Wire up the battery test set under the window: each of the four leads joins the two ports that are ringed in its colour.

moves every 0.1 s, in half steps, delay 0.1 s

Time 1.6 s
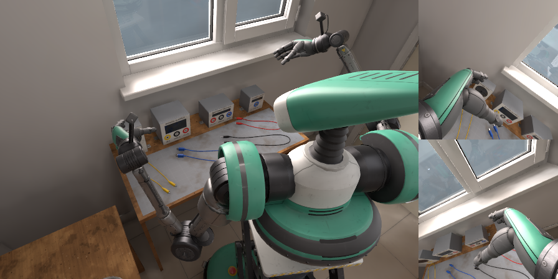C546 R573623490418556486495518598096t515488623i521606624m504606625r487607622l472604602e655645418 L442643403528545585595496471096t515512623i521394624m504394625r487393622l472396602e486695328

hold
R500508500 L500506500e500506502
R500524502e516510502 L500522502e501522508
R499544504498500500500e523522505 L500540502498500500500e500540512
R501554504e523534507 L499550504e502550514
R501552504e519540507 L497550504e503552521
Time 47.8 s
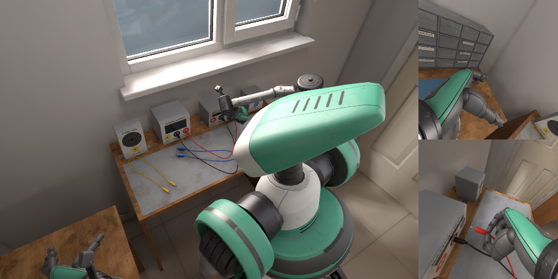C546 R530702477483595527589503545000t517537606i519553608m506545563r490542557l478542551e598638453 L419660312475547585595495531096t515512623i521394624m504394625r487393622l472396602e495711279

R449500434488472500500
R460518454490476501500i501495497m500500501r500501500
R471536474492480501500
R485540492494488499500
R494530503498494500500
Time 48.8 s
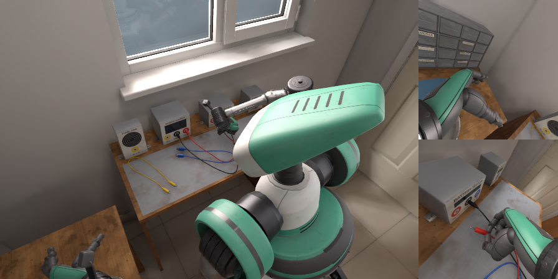C546 R518710465479597514576507564000t517537607i519553608m506545563r490543556l478542551e589640453 L418660312475547585595495531096t515512623i521394624m504394625r487393622l472396602e495711279

hold
R500500500500510500500
R500502500502520502500
R500504500502526502500
R500506502502526500500e476500499
R500504500502524500500
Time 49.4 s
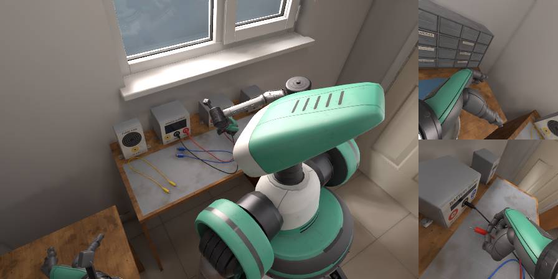C546 R519710465480596518585508552000t517537607i519553608m506545563r490543556l478542551e586641453 L419660312475547585595495531096t515512623i521394624m504394625r487393622l472396602e495712279

R500502500502518500500
R500500500502510500500
hold
hold
hold
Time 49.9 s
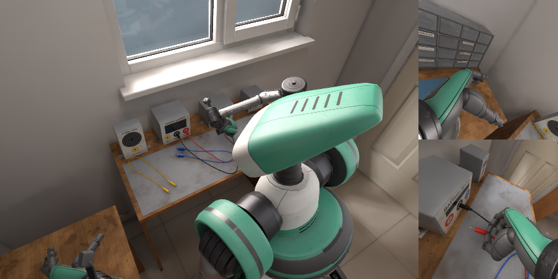C546 R519711465482596521590507543000t517537607i519553608m506545563r490543556l478542551e584641453 L419660312475547585595495531096t515512623i521394624m504394625r487393622l472396602e495712279

R492500515
R482500530
R479500537
R479500535
R484498528
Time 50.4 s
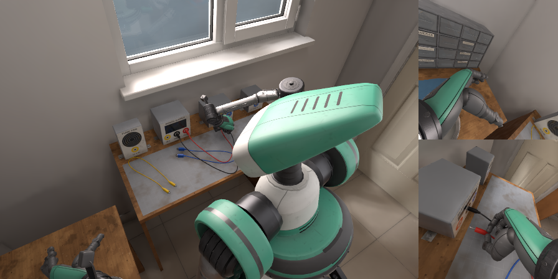C546 R515711472483596521590507543000t517537607i519553608m506545563r490543556l478542551e581642452 L418660312475547585595495531096t515512623i521394624m504394625r487393622l472396602e495712279

R489498519500500500500
R492498513
R495498509
R495498507
R497500506
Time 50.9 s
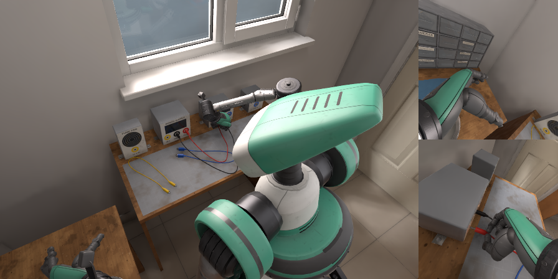C546 R512711476483596521590507543000t517537607i519553608m506545563r490543556l478542551e578642452 L418660312475547585595495531096t515512623i521394624m504394625r487393622l472396602e495712279

R497500506
R497500506
R497498504
hold
Rt501506497i501494497
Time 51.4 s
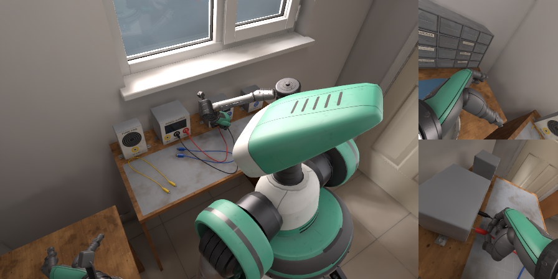C546 R512711477483596521590507543000t517537607i519553608m506545563r490543556l478542551e578642452 L419660312475547585595495531096t515512623i521394624m504394625r487393622l472396602e495712279

Rt501507496i501493496
R499500504t502510495i502491495
R495498505t503517490i504485490m500500501r500500501l501499501
R493498507t504525482i505478482
R493498509t505526481i506477481r499500500
R494496511i506477480m500500499r500500499l500501499
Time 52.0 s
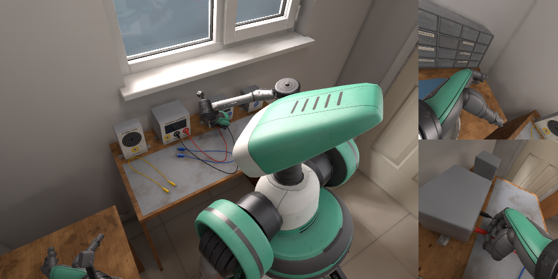C546 R511711478483596521590507543000t517537607i519552608m506545564r490543557l479541552e577642452 L419660312475547585595495531096t515512623i521394624m504394625r487393622l472396602e495712279

R492496513t505526480
R490496513
R490496513i506476480
R490494515
R490496517
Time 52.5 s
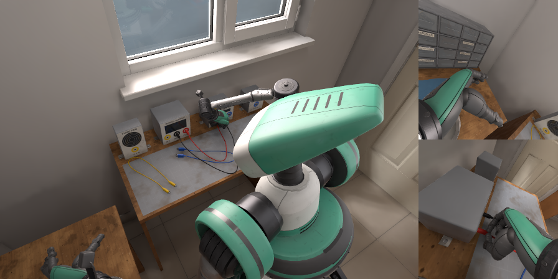C546 R510711479483596520590507543000t516539607i519553608m506545563r490543556l478542551e576642451 L419659312475547585595495531096t515512623i521394624m504394625r487393622l472396602e495712279

hold
hold
R497496506
R500496498t504519486i504482486m500500502r500500502l500499501
R501498496t502506495i501496495m500500504r500497503l501499503
